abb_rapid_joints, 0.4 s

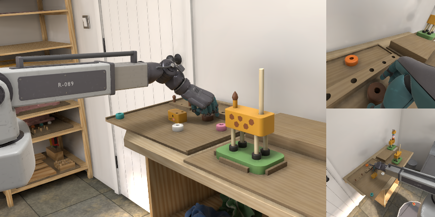R joints -17 85 112 -32 -51 89, 766 154 37, 35 29 -89, 64 -77 0, 35, tips 15 10 122, 15 84 123, 6 37 87, -9 32 78, -19 32 71. Torso joints 623. Base. Camera 102 -1016 447, 37 89 -27, 91 -40 -6
MoveAbsJ [-16.8,84.8,112.4,-31.9,-50.6,88.9], vmax, fine, tool0;
g_MoveTo 35.0;
Set_thumb [14.8,10.4,122.1];
Set_index [14.8,84.2,122.5];
Set_middle [6.2,36.5,87.2];
Set_ring [-8.5,31.6,78.1];
Set_little [-18.8,31.9,71.0];
Set_torso [622.6];
Set_base [0.0,0.0,0.0];

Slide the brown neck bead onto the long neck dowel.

MoveAbsJ [-16.8,83.7,113.0,-32.3,-49.8,89.6], vmax, fine, tool0;
g_MoveTo 35.1;
Set_thumb [14.8,10.2,122.0];
Set_index [14.5,84.9,122.5];
Set_middle [6.3,36.4,87.4];
Set_ring [-8.6,31.6,77.8];
Set_little [-18.7,32.0,71.2];
Set_base [-0.1,-0.1,0.0];
